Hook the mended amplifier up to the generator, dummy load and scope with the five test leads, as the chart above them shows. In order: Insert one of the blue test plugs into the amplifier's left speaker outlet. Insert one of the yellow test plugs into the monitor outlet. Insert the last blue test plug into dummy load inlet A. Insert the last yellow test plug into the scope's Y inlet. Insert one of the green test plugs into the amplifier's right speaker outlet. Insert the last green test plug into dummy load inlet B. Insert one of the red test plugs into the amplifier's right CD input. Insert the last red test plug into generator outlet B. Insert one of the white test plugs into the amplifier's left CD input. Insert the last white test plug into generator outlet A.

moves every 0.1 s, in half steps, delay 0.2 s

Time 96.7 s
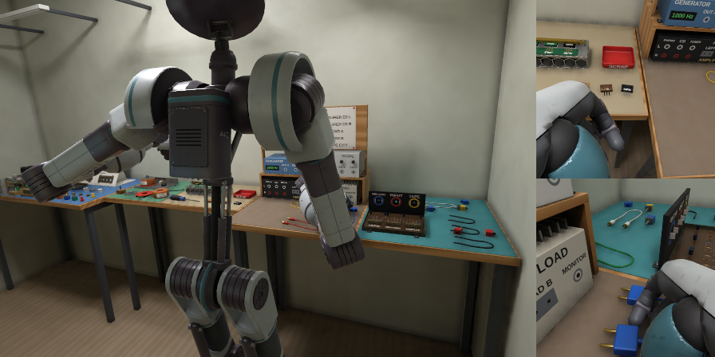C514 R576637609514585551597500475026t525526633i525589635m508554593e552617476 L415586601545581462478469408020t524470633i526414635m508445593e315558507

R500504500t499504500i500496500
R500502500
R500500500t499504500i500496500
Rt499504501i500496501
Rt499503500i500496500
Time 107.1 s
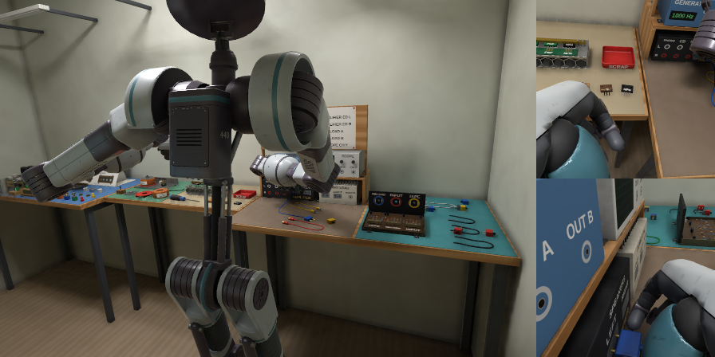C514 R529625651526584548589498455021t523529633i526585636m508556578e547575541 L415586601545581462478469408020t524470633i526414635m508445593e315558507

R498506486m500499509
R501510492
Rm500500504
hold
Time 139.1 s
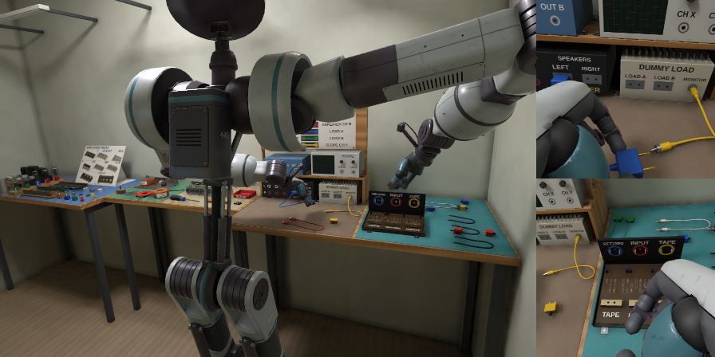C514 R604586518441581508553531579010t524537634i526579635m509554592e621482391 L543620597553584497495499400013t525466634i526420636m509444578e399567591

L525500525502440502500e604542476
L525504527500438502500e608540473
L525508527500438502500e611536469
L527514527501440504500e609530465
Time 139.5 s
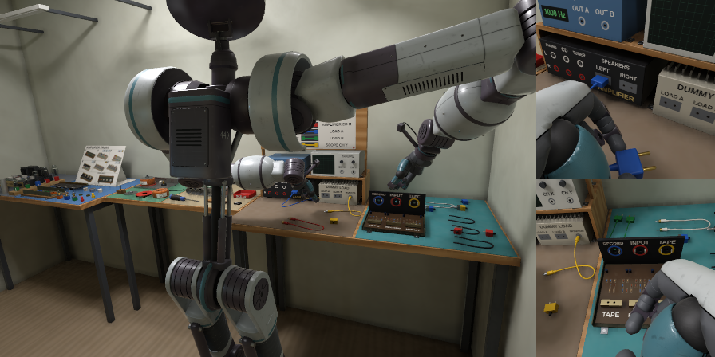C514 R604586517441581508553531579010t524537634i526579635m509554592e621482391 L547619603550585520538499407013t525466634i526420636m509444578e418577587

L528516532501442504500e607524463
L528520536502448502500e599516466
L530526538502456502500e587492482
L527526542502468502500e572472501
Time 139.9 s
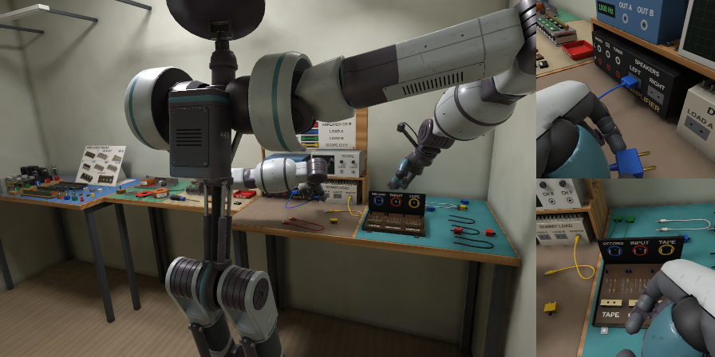C514 R604586517442581508553531579010t524537634i526579635m509554592e621482391 L551621610536585538573499432013t525466634i526420636m509444578e440583580

L523524543500478502500e554474501
L516526532500486500500e535492494
L511514522500492500500
L507506511
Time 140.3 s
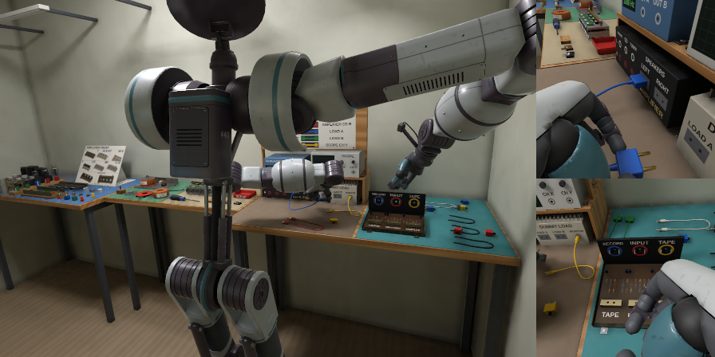C514 R604586517441581508553531579010t524537634i526579635m509554592e621482391 L556626619525585546588500453013t525466634i526420636m509444578e455580578

hold
L500502500
hold
hold
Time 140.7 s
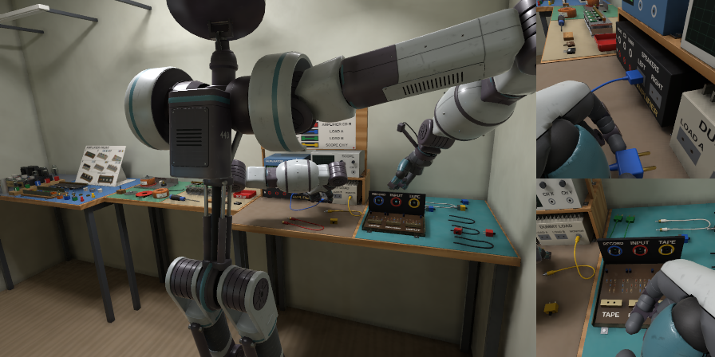C514 R604586517441581508553531579010t524537634i526579635m509554592e621482391 L558628622523585547590500456013t525466634i526420636m509444578e459580578

L501500504500498500500
L505498511500496500500
L510496519502494500500
L514494530502492500500
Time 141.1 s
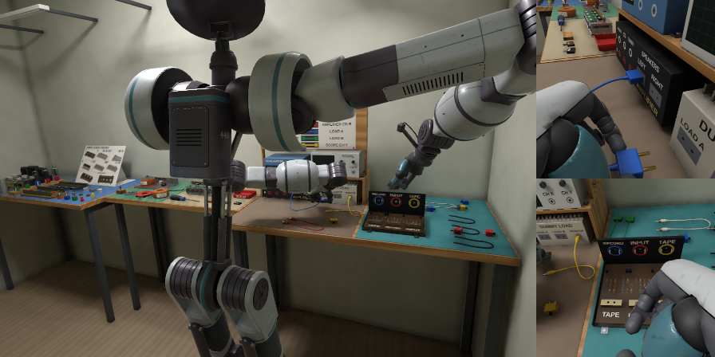C514 R604586517441581508553531579010t524537634i526579635m509554592e621482391 L558629623523585547590500456013t525466634i526420636m509444578e459580577

L518496534502490500500
L516496532502492500500
L511498524
L508498517500498500500
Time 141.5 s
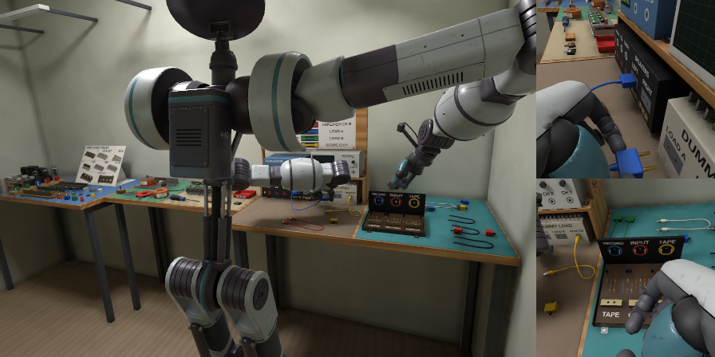C514 R604586517441581508553531579010t524537634i526579635m509554592e621482391 L560628629520585550592501462013t525466634i526420636m509444578e464578577

L504500513e510488503
L503500508
L503498506
L501500504
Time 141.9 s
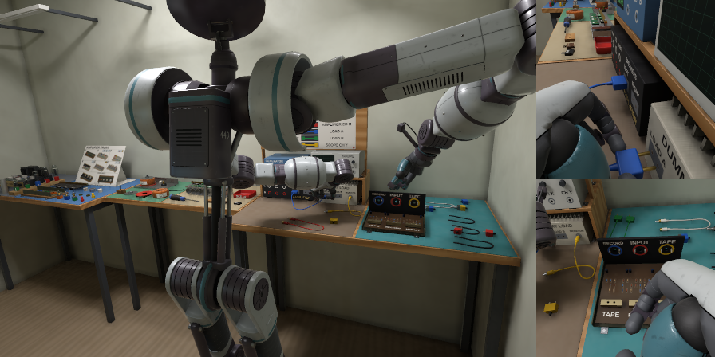C514 R604586517441581508553531579010t524537634i526579635m509554592e621482391 L562627633518585550593501464013t525466634i526420636m509444578e468576576

hold
hold
hold
L502500502
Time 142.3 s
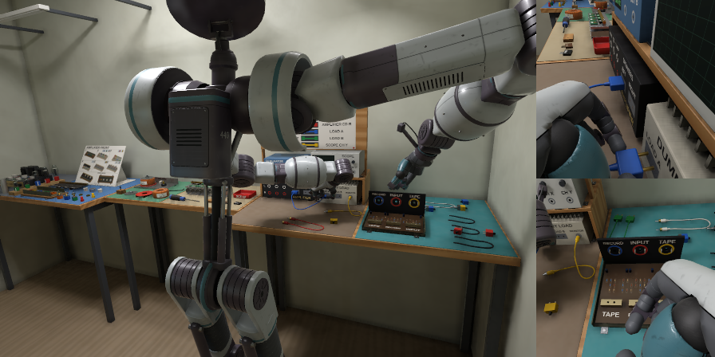C514 R604586517441581508553531579010t524537634i526579635m509554592e621482391 L563627634519584550593501464013t525466634i526420636m509444578e468575577

L503500506
L505500511
L506500513
L508500515
L508502515
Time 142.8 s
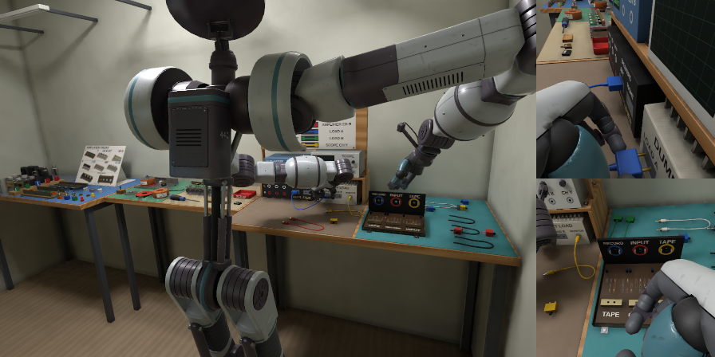C514 R604586517441581508553531579010t524537634i526579635m509554592e621482391 L563627635518585550593501464013t524466634i526420636m509444578e469575577

L508502515
L508500517
L508502519
L509504521
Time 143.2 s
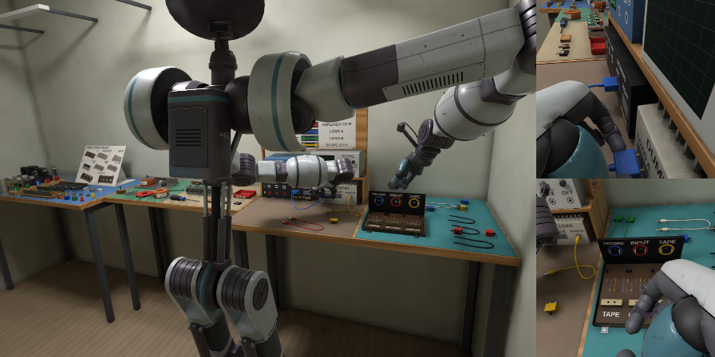C514 R604586517441581508553531579010t524537634i526579635m509554592e621482391 L564627636518584550593501464013t522465633i526420637m509444578e470574576

hold
L507502511
hold
hold
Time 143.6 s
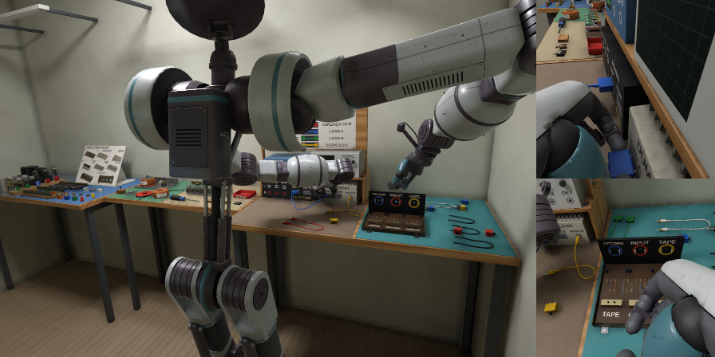C514 R604586517441581508553531579010t524537634i526579635m509554592e621482391 L565627639518584550593501464013t522465633i526420637m509444578e472573576

L501502504t505478490i504523487
L502502500t501493498i501508497
L500502500t500501500i501500500
Li500499500
Lt500501500
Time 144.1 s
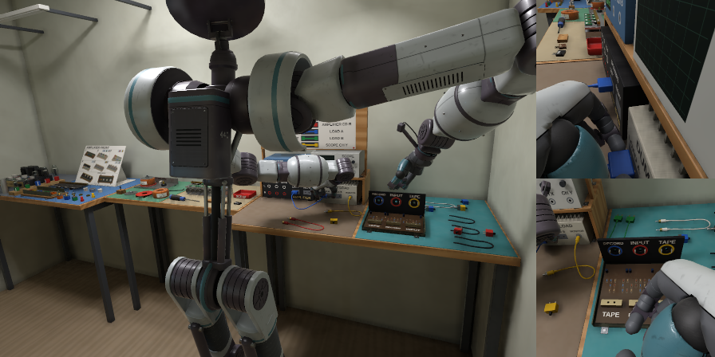C514 R604586517441581508553531579010t524537634i526579635m509554592e621482391 L565627639519584551593501464013t522465633i526419637m509444578e472573576

Lt500501500i500499500
Lt500504500i500497500
R500500502 L500500500t501508502i499492499m500501505
R496502514502498498500 L499496496500504500500t502507499i499494498m500501507
R491508527502494498500 L495488489500506500500t502502499i499497498m500500507
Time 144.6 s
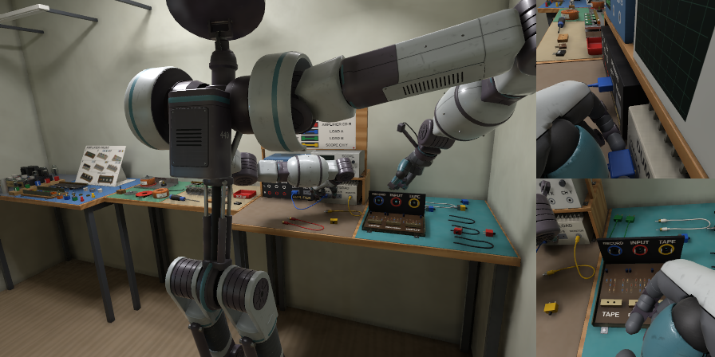C514 R604586517441581508553531579010t524537634i526579635m509554592e621482391 L565627639519584550593501464017t521468634i526417637m509444578e472573576

R484516550504490497500 L489478478498510498500t502498499i500501499m500500508
R477520572507486493500 L482466468496516498500m500500507e444502527
R471526591507480489500 L469452454497522496500t501498500m500501506e425502535
R465530605509478489500 L458440447497526496500e411502535
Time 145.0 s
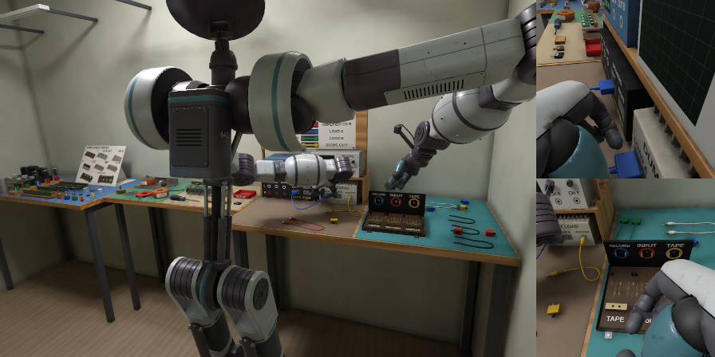C514 R602588523442581507550529582010t524537634i526579635m509554592e624488394 L564625636521585549591500460025t523473633i525411635m509445586e467574578

R463532608511478489500 L440440444495528495500e397502534
R463532608512478487500 L424444448495528495500m500500501e385498532
R463532608510478487500 L406454458495530495500e368496528
R463534608510478487500 L395464469493530495500e356490525
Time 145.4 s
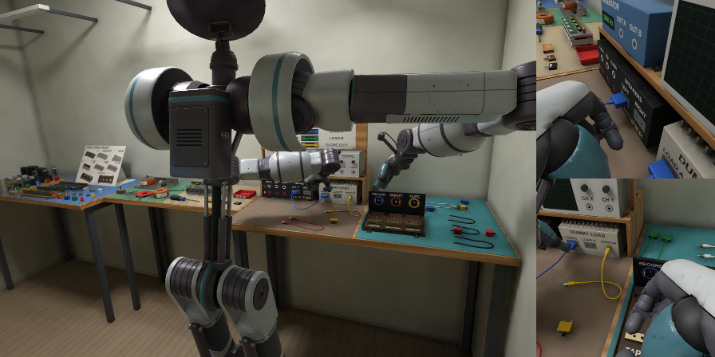C514 R595595544447585503538520590010t524537634i526579635m509554592e631513409 L556613625532585542583497444022t524471633i525412635m509446592e449575585

R463532608512478487500 L388474480493528495500e347484518
R463534606511480489500 L383478486492528497500e342478509
R463536602509480489500 L381480487494528497500e337470500
R464542596509480489500 L380482489495528495500e334460490
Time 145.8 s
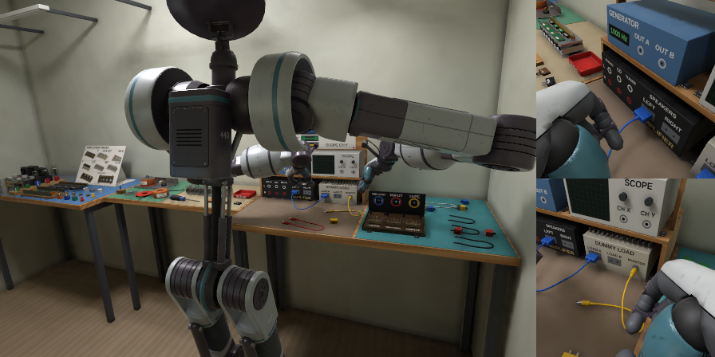C514 R588602567454589502524510597010t524537634i526579635m509554592e632537430 L535605617543585531569491428022t524471633i525412635m509446593e419573590

R464546582509484491500 L382482490493528495500e331450479
R465550568507490493500 L382480490493528495500e332438469
R469554555505494495500 L381480487495528495500e334428460
R473554543 L381482487494528497500e335416448
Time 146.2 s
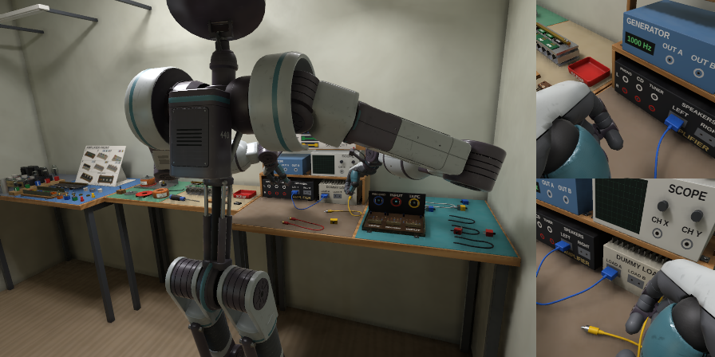C514 R581611588460592501510503599010t524537634i526579635m509554592e628553450 L510601613550584518552487416022t524471633i525412635m509446593e385565589

R476550533502498498500 L382482490492528497500e343406434
R481540526 L384478490492528497500e352392425
R486534516 L382482490492528497500
R491524509 L382482490492530497500
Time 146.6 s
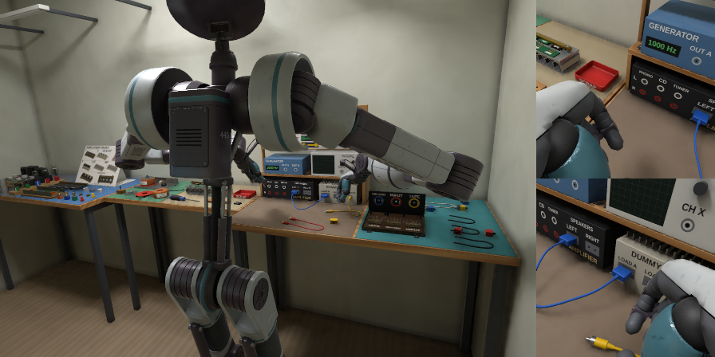C514 R574621598462592502506501600010t524537634i526579635m509554592e623562461 L486597610554584504534483408022t524471633i525412635m509446593e351548578

R498510504 L382480490492528499500
L384480490492528499500
R500500500 L384480490492528499500
L384480492492528499500
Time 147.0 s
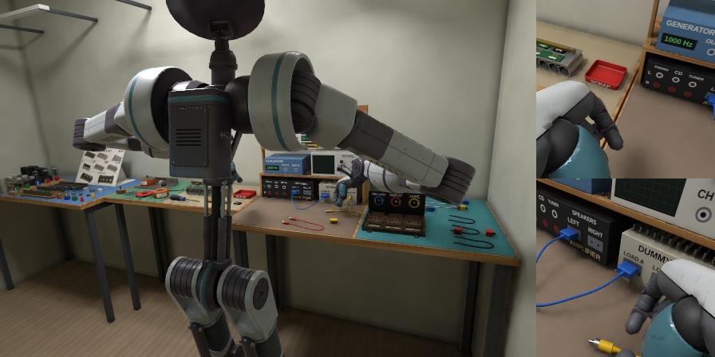C514 R572627601462593502506500600010t524537634i526579635m509554592e621565464 L461594607554583489514478404022t524471633i525412635m509446593e325524559

L386480494492528497500
L388482494494526497500
L398484494494524499500e476432429
L412484495494520499500e485448444
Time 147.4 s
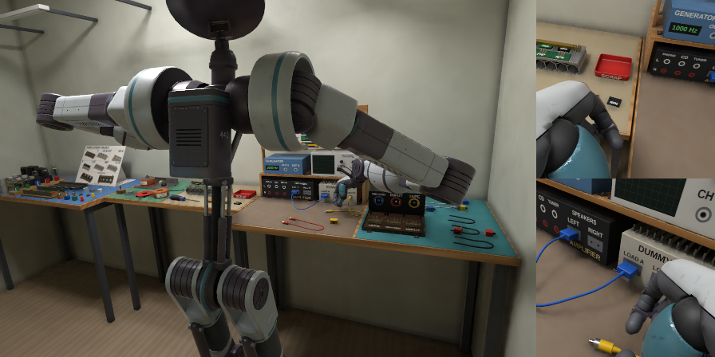C514 R572627601462593502506500600010t524537634i526579635m509554592e621565464 L437590603550582473494472404022t524471633i525412635m509446593e312501539

L436488498496516498500
L458492501498510500500
L478498499498506500500
L494498499498502500500
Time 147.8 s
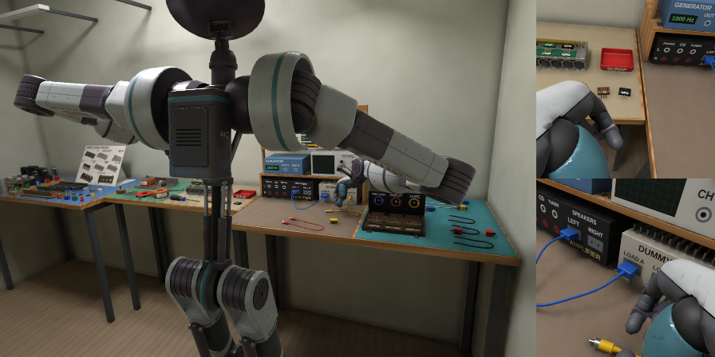C514 R572626601462593502506500600010t524537634i526579635m509554592e621565464 L418586601546581464479470407022t524471633i525412635m509446593e308489527

L500500500
hold
hold
hold
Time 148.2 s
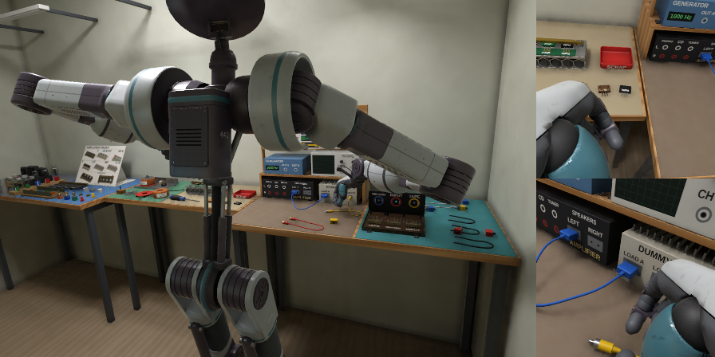C514 R572627601462593502506500600010t524537634i526579635m509554592e621565464 L415586601546580462477469408022t524471633i525412635m509446593e308488526

R494504503
R487510506
R479520509
R476526511500502500500
R479530509
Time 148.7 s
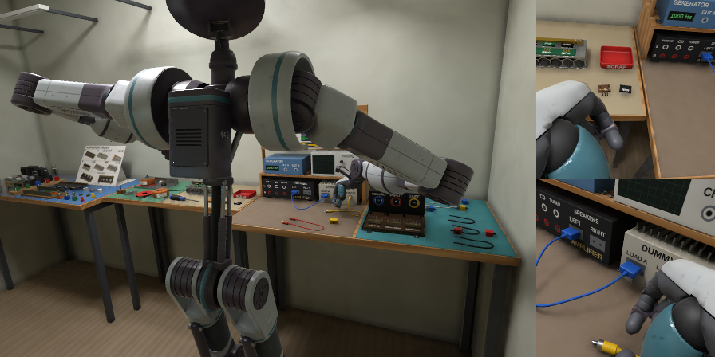C514 R571628602462593502506500600010t524537634i526579635m509554592e620566464 L415586601546580462477469408022t524471633i525412635m509446593e308488526

R485530508
R491526505
R498520500
R500514500
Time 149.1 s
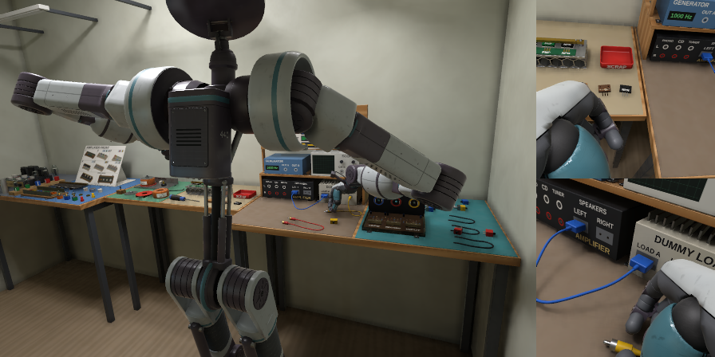C514 R566635604462593502507501600010t524537634i526579635m509554592e617570467 L415586601546580462477469408022t524471633i525412635m509446593e308488526

R500510500e502500500
Re504498500
hold
hold
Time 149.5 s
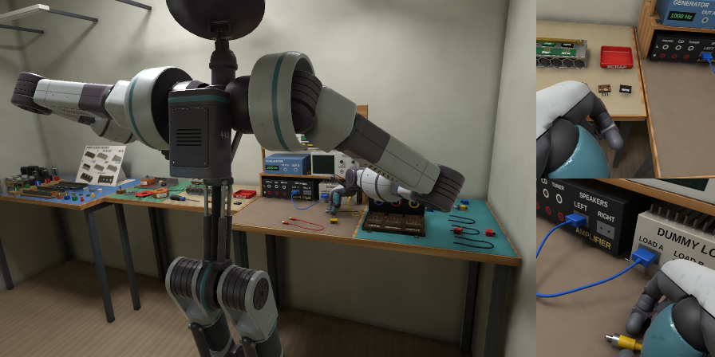C514 R566637604462593502507500600010t524537633i526579635m509554592e617571467 L415586601546580462477469408022t524471633i525412635m509446593e308488526

Ri500498500
Rt500503500i501495500
hold
Rt500504500i501495500
Ri500495500
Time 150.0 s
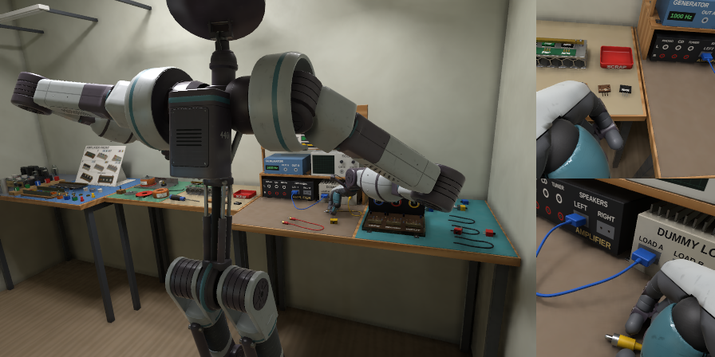C514 R566637604462593502507500600008t524537633i526578635m509554592e617571467 L415586601546580462477469408022t524471633i525412635m509446593e308488526

Rt499503500i500495500
Rt499503500i500495500
Rt500504500i500499500
R500502500t501505497i501495497m500500499
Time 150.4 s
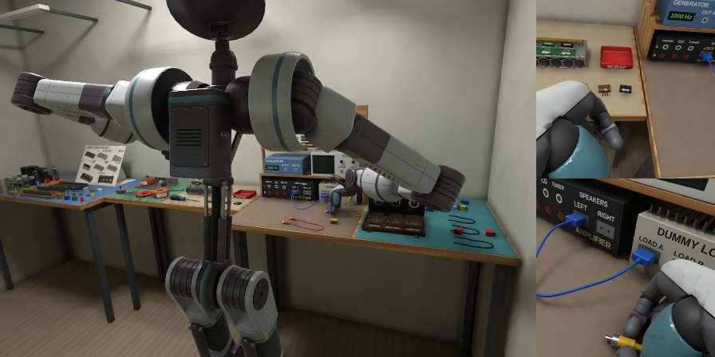C514 R566637604462593502507500600001t524541633i527571636m509554592e617571467 L415586601546580462477469408022t524471633i525412635m509446593e308488526

Rt502512494i503488493m500500496
R500504500t502516490i503483489
Rt502514493i503486492m500500496
R500502500t501512495i500488494m500500496
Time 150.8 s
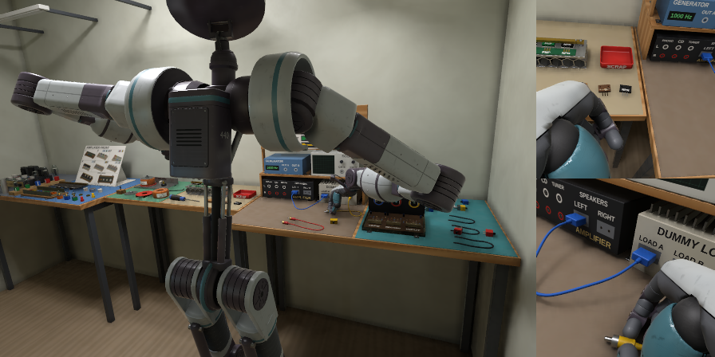C514 R566637604462593502507500600000t525543633i528570635m509554591e617571467 L415586601546580462477469408022t524471633i525412635m509446593e308488526

R500504500t501511495m500500496
Rt503513493i495489494m500500496
Rt504515492i501486492m500500496
Rt504517491i503485491m500500496
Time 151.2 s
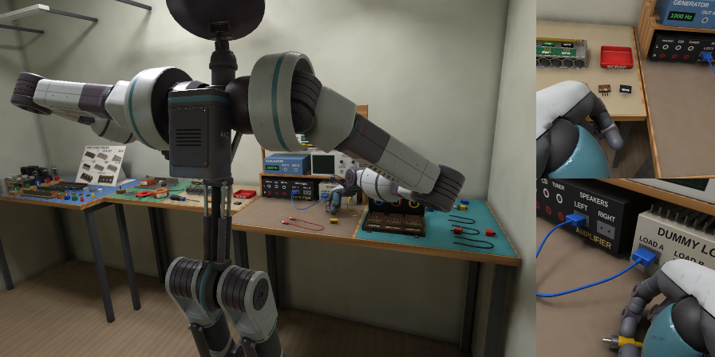C514 R566637604462593502507500600000t523544633i529568635m509554586e617571467 L415586601546580462477469408022t524471633i525412635m509446593e308488526

R500504500t503518491i502484490m500500496
Rm500501497
Rm500501498
R500500500
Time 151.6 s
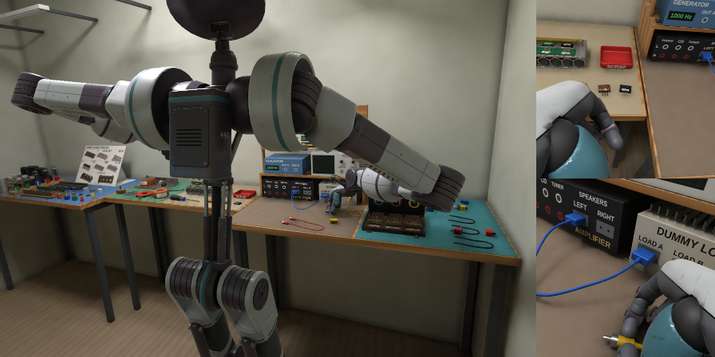C514 R566637604462593502507500600000t524544633i530569635m509555581e617571467 L415586601546580462477469408022t524471633i525412635m509446593e308488526

R500496500
R500490500500502500500
R500474500500510500500t504514493i501487493m500501499
R500456496500518500500t503510495i500491495m500501498
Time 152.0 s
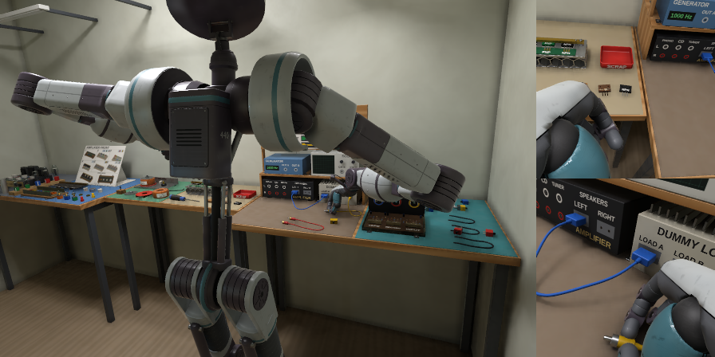C514 R566637604462593502507500600000t524544633i529568635m509555579e617571467 L415586601546580462477469408022t524471633i525412635m509446593e308488526

R499436492498530500500t503508497i500493497
R499424490496542501500t503510495i501491495
R499414490496552501500t503512494i502490494m500500501 L500500500
R499408490496558501500t503514493i503488493
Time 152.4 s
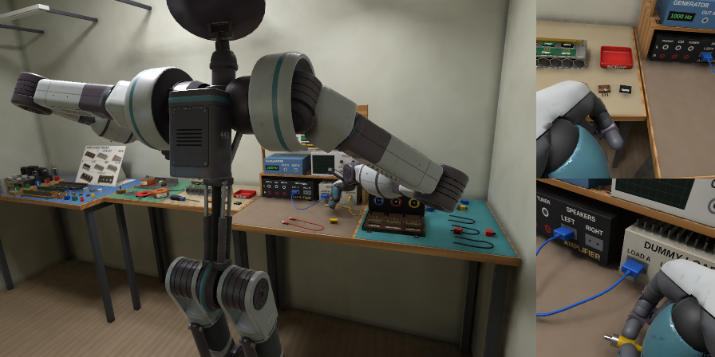C514 R566628603463593507520501598000t524543633i527569635m509556577e618570465 L415586601546580462477469408022t524471633i525412635m509446593e308488526

R499408488496562503500t503515493i503486492
R499412488496564503500t503517491i503484490e486512529
R501418488496564501500i501483489e484512546
R505422491494562501500t503517491e479514560
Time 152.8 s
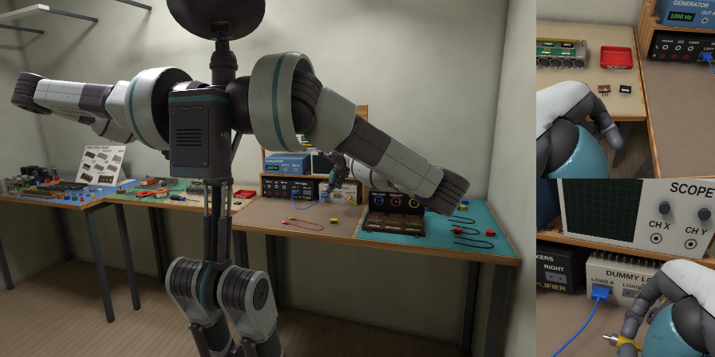C514 R567609601466592520558504581000t525544633i530569635m509556578e617573463 L415586601546580462477469408022t524471633i525412635m509446593e308488526

R513432490494562501500i503484490e474512565
R523436491494562501500e474508565
R537454490496562503500e477508558
R549476492496562503500e476510549
